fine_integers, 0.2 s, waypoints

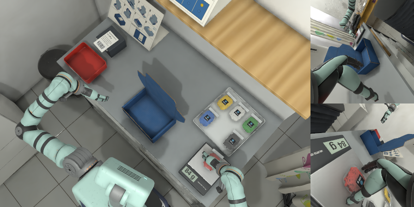R 487 -160 53, 21 2 -98, 0 100 2, 77, tips 12 -6 105, 18 84 105, 3 85 105. L 340 431 162, 35 9 -93, -31 95 -2, 76, tips 12 5 105, 18 -84 106, 3 -84 105. Base. Camera 195 -138 1511, 21 24 -95, 69 -73 -3
48712,-16046,5272,78,29257,238,7739,1238,-562,10452,1765,8422,10545,315,8452,10510,33989,43102,16155,-4368,27419,516,7624,1234,492,10459,1769,-8398,10561,324,-8387,10509,0,0,0

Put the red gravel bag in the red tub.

49129,-16216,9641,69,29161,214,7640,1250,-538,10451,1758,8416,10548,320,8474,10509,36172,39040,15382,-3882,27846,-672,7820,1234,592,10459,1768,-8498,10561,324,-8487,10509,-14,15,0
